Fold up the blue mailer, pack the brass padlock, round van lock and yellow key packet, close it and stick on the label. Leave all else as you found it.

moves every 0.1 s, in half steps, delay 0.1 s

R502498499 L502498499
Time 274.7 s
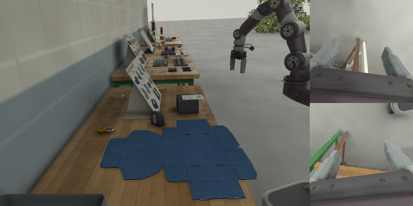C520 R629587633501600499533499406094e662487590 L640585424500600499533500406094e686486454

B502502498
L502500499 B509507494
B517513488
B525520482
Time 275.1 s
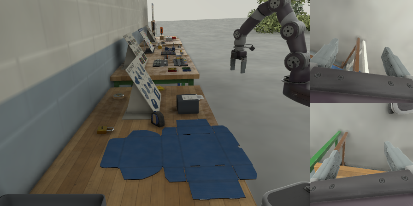C520 R629587631501600499531499405094e661487587 L636585422499600499531499405094e682486451

B533526477
B540530472
B545533468
B548536466
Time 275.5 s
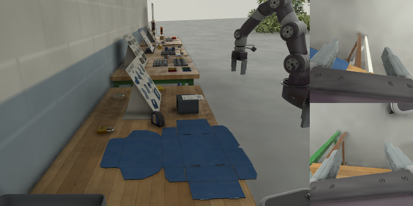C520 R626587619501600499523499403094e655487573 L615585410499600499523500403094e664486436

B551538464
B552539463
B551538464
B549536466
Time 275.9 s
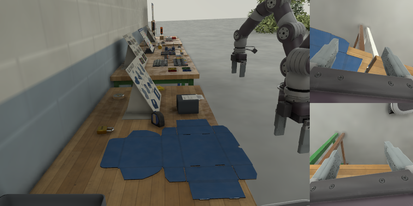C520 R621587605501600499512499401094e644487556 L586586398500600500512500401094e638486419

B546534468
B541531471
B534526476
B527521481
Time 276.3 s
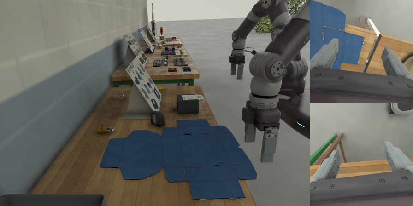C520 R616587595501600499504499400094e636487546 L565586392500600500504500400094e620486409

B519515486
B510508492
hold
hold
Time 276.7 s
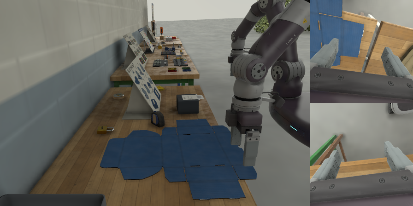C520 R614587591501600499500499400094e631487540 L555586390500600500501500400094e609486404

hold
hold
hold
hold
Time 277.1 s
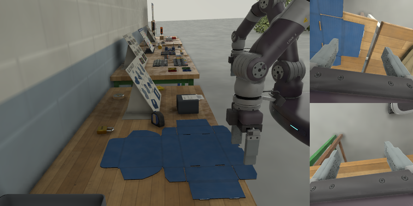C520 R614587591501600499500499400094e631487540 L556585390499600500501500400094e609486404

hold
hold
R502492499 L502494499
R502482499e500484500 L502484499e500484500
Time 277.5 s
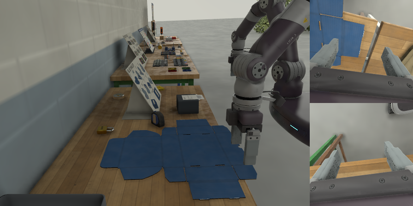C520 R614586592501600499500499400094e631487540 L556585390499600499501499400094e610486404

R501472497e499470503 L501472497e497470499
R501462497e499462503 L501462497e497462499
R502454499e501458497 L502454499e503458501
R502446499e502456495 L502448499e505456502
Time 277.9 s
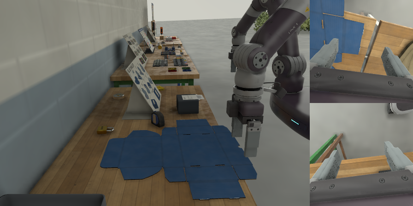C520 R614578592501600499500499400094e631479540 L556577390499600499501499400094e610478404

R502448499e500458496 L502450499e504458500
R502458499e500460500 L502458499e500460500
R502462499e499460503 L502462499e498460501
R502460499e499460503 L502460499e500460500
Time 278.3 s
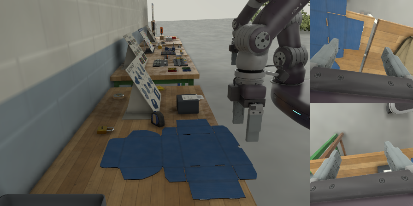C520 R614569591501600499500499400094e632472539 L556568390499600500501500400094e610471404

R502458499e500460500 L502458499e500460500
R501456497e499460498 L502456499e500458500
R501456497e500460500 L501458497e500460500
R502460499e499460503 L501462497e497462499
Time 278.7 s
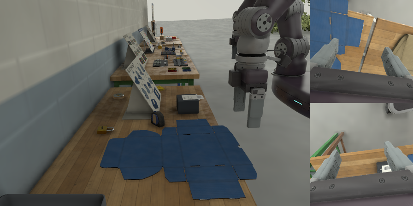C520 R614560592501600499500499400094e632463539 L556559390499600500501500400094e610462404

R502460499e499462503 L502460499e500460500
R502460499e500460500 L502460499e500460500
R502460499e500460500 L502460499e500460500
R502458499e500462500 L502460499e500460500
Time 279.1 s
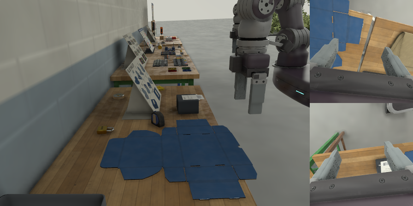C520 R614552592501600499500499400094e632454539 L556550390499600499501499400094e610453404

R501458497e500460500 L502460499e500460500
R501462497e499460503 L501462497e497462499
R502470499e498464505 L501470497e495464498
R502480499e498474505 L502480499e495474498
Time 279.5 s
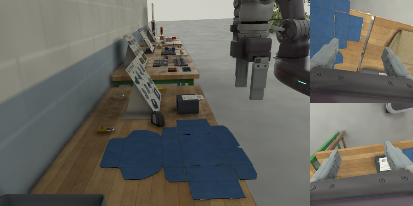C520 R614542592501600499500499400094e631443540 L556541390499600500501500400094e610443404

hold
hold
hold
hold
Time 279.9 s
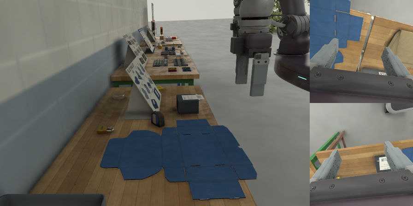C520 R614542592501600499500499400094e631441540 L556540390499600500501500400094e609441404

R497500493500500500492 L501504502
R464516466496500500500 L491530528500506500500
R430532436494500501493 L480556556500512500500
R415540423494500501500 L473568568500514500500
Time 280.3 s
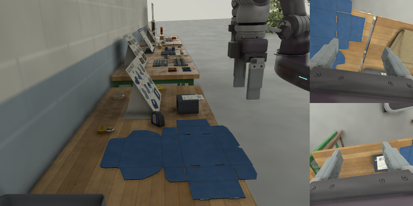C520 R609544587501600497500497400078e630442540 L554545395499600499497499400094e607442405

R414542421492500502492 L472570571500514500500
R417540420490500503500 L475568572501514502500
R421540418490500503492 L476568571503514501500
R427540413490500503500 L476570571503514501500
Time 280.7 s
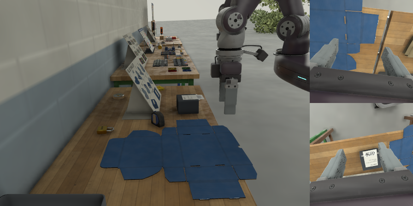C520 R590554569501600492500492400062e619444538 L548561411500600499487499401094e595450411

R435540409490500503492 L476570571501512502500
R444540405490500503500 L476568571501512502500
R452542399490500503492 L476570571503514501500
R461542395490500503500 L476570571504514503500
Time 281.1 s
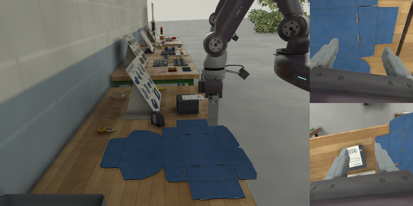C520 R576564549502599485500485401046e608448535 L542577427501600499477499403094e583461420

R470542390490500503492 L475568569502514504500
R477542387490500503500 L474568570501514502500
R482542389488500503492 L474568570503514501500
R491544389488500503500 L476570571503514501500
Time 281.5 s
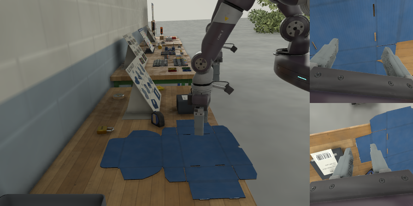C520 R569574526501598480500480402030e597453527 L536593443501600499467499406094e575476431

R502544393490500503493 L476570567501514502500
R513544401490500503500 L482572551502510504500
R520542408490500503494 L490572534504506503500
R528542411492500502500 L496570515
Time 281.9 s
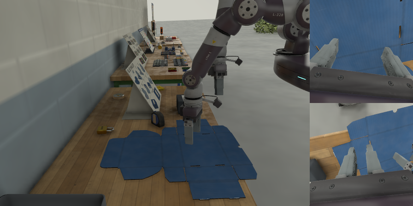C520 R570584503501596473500473404017e589460517 L531609455501600499459500409094e571494440

R536544412492500502493 L500564504
R538544413490500503500 L500544500
R541544414490500503496 L502524499
R544544415491500500500 L502508499
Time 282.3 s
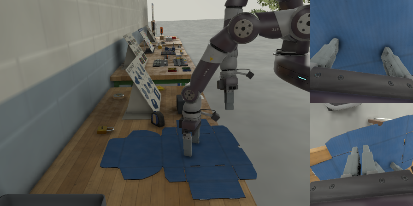C520 R577595484500595468501468405003e589470505 L531621457501600500458500409094e569507442

R542548416491500500495 L502506499
R533552429490502503500
R525556446491502504500
R513564467493502508500
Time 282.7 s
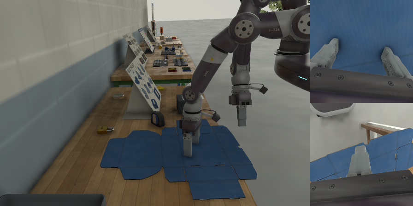C520 R586608467499593463500463407000e596486492 L531621457500600500458500409094e569508442

R504570485491504509500e497574493 Le497506499
R500572496492504511500
R498568496494504510500
R501542497496502506500e485546496
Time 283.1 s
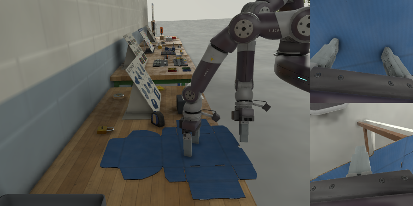C520 R586624464493590458500458409000e596503491 L531621457500600500458500409094e569508442

hold
hold
R501500502
L502508499
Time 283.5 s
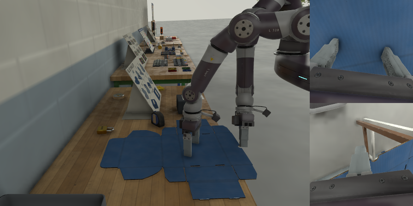C520 R586626464491590457500457410000e593505490 L531621457500600500459500409094e569508442

R496498500 L504512498
R490498498 L506518499
R488500499 L506520499
R487500500
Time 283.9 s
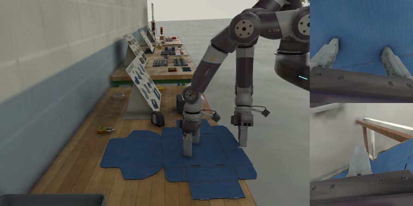C520 R584626464491590457500457410000e593505490 L531621457499600500459500409094e569508442

R485498501
R482498500
R478498500
R475498499
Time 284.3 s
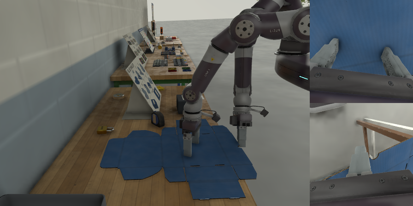C520 R584626465492590458500458409000e592505490 L530621457499600500459500409094e569508442

R477492498
R482486495
R502502499500500500500 L497500499500500500500
R504508500
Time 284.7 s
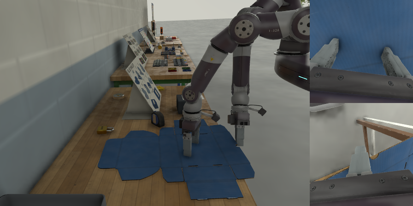C520 R582625465493590458500458409000e591504491 L530621457499600500459500409094e569508442

hold
hold
hold
R500498500 L504504500
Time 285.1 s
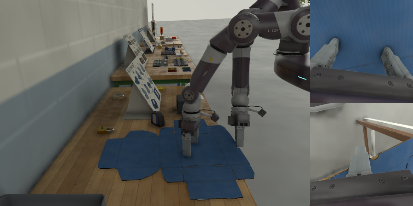C520 R582626465493590458500457409000e591504491 L530621457499600500459500409094e569508442

L506508499
R498500501 L508512498
R496500502501500502500 L508516498
hold
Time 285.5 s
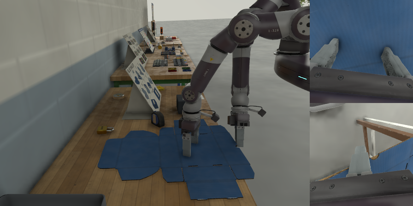C520 R582626465492590458501458409000e591505491 L530621457499600500459500409094e569508442

R494498501
R491498500
hold
R488496499499500503500
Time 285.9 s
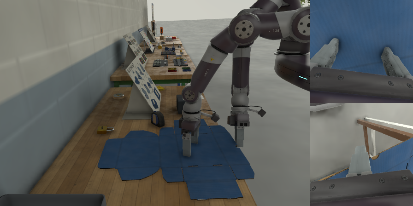C520 R582626465493590458501458409000e591505491 L530621457499600501459500409094e569508442

R487496500
L511516499
hold
hold
